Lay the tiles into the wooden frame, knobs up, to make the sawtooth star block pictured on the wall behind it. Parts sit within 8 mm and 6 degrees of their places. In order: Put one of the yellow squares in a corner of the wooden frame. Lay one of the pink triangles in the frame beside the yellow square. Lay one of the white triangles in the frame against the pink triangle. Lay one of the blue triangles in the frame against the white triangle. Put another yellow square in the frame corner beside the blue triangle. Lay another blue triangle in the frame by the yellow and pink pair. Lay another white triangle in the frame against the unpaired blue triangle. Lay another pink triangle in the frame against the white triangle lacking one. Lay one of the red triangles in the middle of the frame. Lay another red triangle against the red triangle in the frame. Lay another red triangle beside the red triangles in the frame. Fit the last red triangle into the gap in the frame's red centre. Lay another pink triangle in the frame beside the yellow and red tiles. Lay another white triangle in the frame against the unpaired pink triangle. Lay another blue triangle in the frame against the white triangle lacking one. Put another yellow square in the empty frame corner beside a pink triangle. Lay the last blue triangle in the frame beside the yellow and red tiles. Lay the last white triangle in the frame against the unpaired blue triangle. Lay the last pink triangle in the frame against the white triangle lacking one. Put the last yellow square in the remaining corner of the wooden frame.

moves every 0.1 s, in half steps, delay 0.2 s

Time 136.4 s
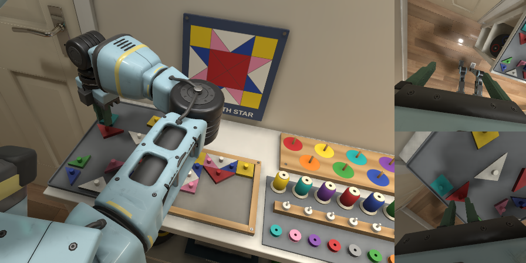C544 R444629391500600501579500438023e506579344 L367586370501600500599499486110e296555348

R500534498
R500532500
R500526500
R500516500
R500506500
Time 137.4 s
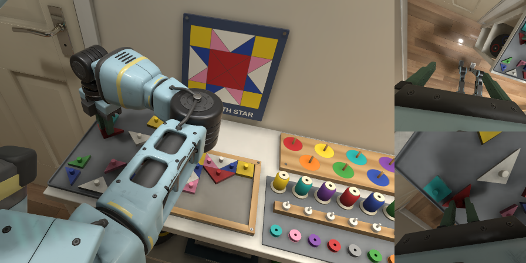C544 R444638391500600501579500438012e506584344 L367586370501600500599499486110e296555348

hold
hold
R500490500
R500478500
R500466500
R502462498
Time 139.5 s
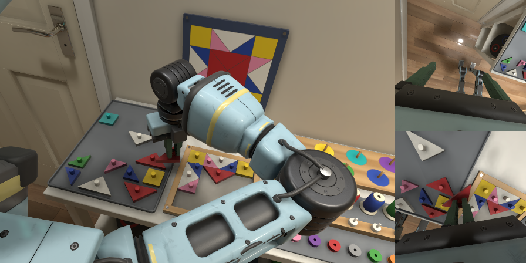C544 R499628359500600501586500552011e549580299 L367586370501600500599499486110e296556348

R570508459500454498500
R550508470500466498500
R532508481498480500500
R514506492498492500500
hold
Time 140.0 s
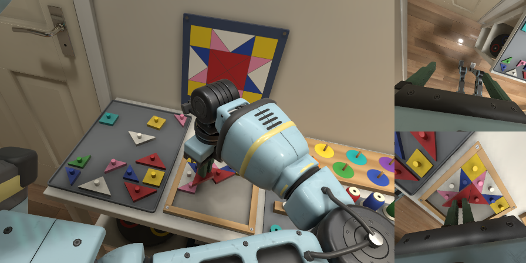C544 R515630349499600501562500578011e554580281 L367586370501600500599499486110e296556348

hold
hold
R502512500
R504524503
R504532503
R500530502502498500500
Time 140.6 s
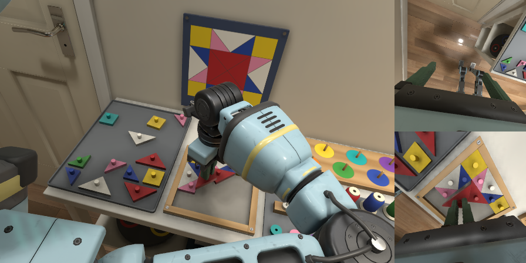C544 R516632349500600500562500579011e554581281 L367586370501600500599499486110e296556348

R497522504
R499512508
R499506508
R499504504
hold
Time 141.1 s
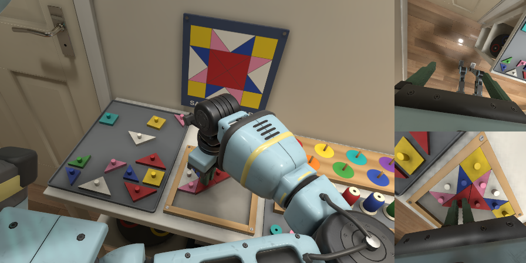C544 R516638350500600501561500579011e554582282 L367586370501600500599499486110e296556348

R500502500500500500500
hold
hold
R500502500500500500512
hold
hold
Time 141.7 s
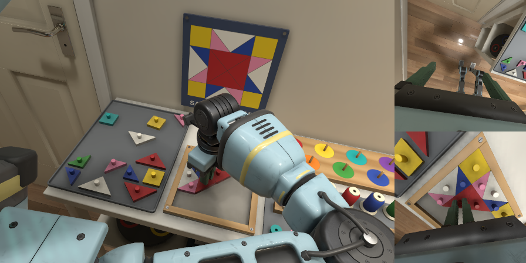C544 R516638350500600501561500579016e554583282 L367586370501600500599499486110e296556348

hold
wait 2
R500484500e500490502
R498468500e500486502
R486466498
R473474493
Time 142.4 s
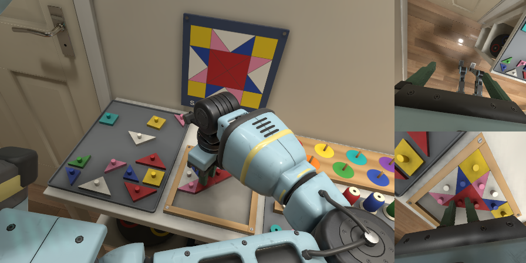C544 R516635350500600501561500579023e554581282 L367586370501600500599499486110e296556348

R447476487
R424478483
R414482481
R412486479500502502500
R412490479e485490550
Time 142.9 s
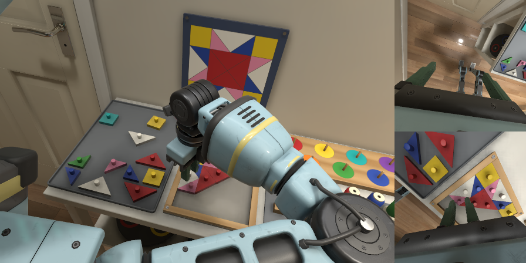C544 R500628347500600501561499579023e552580289 L367586370501600500599499486110e296556348

R414494479
R420498480
R430504484498500502500
R451510488
R471512493
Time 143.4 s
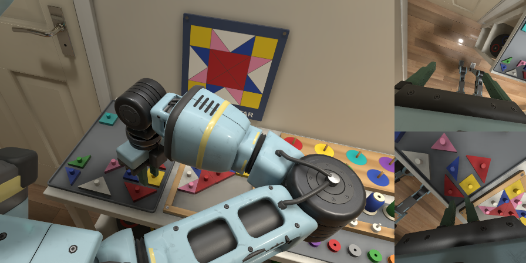C544 R478627341500600501562499579023e547579304 L367586370501600500599499486110e296556348

R487508496
hold
R500502500
hold
R500502500
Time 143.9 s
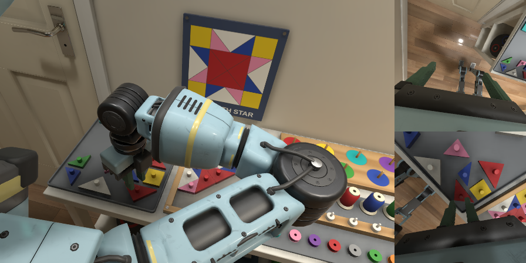C544 R475629340500600500562500579023e545580307 L367586370501600500599499486110e296556348

R500514500
R502528500
R502536500
R500536500
R500528500
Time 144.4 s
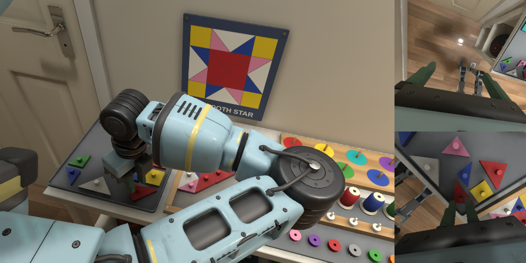C544 R475634340500600500562500579023e545582307 L367586370501600500599499486110e296556348

R500518500
hold
hold
R500500500500500500477
hold
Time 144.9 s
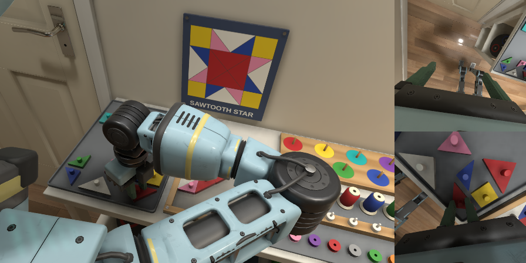C544 R475639340499600500562500579023e545584307 L367586370501600500599499486110e296556348

hold
hold
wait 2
R500490500
R500478500
R500466500e498478502
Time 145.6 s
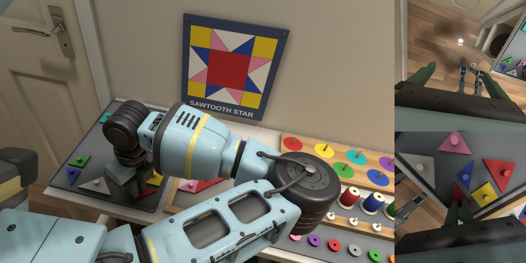C544 R475638340499600500562500579011e545584307 L367586370501600500599499486110e296556348

R502460500500502500500
R510470502500508500500
R524482504500520500500
R550488506500540500500
R570490508500556500500
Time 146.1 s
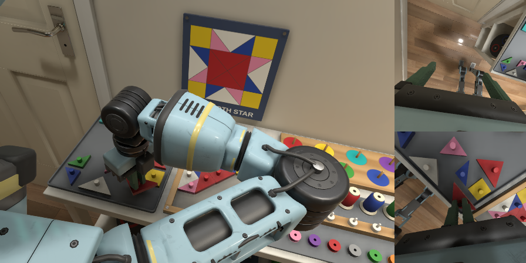C544 R477630341500600501567500574011e546580305 L367586370501600500599499486110e296555348

R578492507498564498500
R580496508498564498500
R580498510500564500500
R578498509500564500500
R578500509500564498500
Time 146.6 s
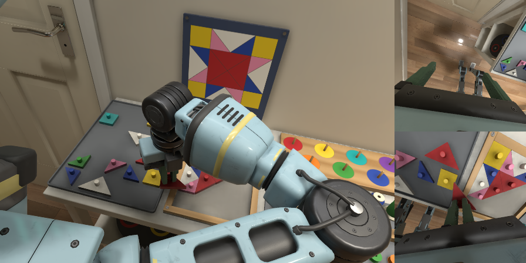C544 R497628343499600500597501525011e552580288 L367586370501600500599499486110e296555348

R580500510498564498500
R578502507498564498500
R576504507500564498500
R572508508500558500500
R562508506500552500500
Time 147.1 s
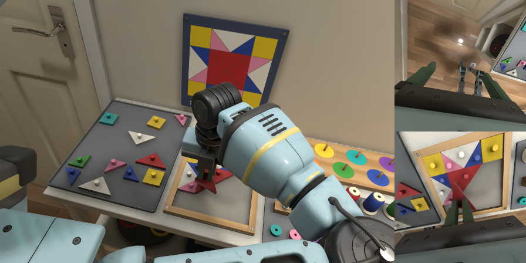C544 R518628345500600500594500465011e554580277 L367586370501600500599499486110e296555348

R544510505500536498500
R526510502500522498500
R512506500
hold
hold
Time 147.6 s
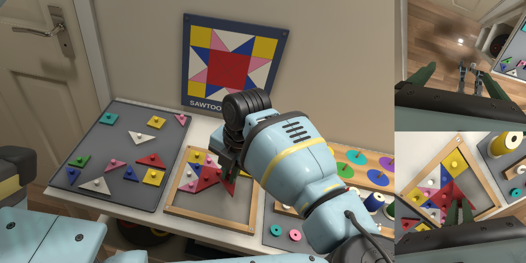C544 R529631346500600500579500438011e555580273 L367586370501600500599499486110e296555348

R500500502500500500500
hold
R500502500
R496512497
R494522497
R496528499
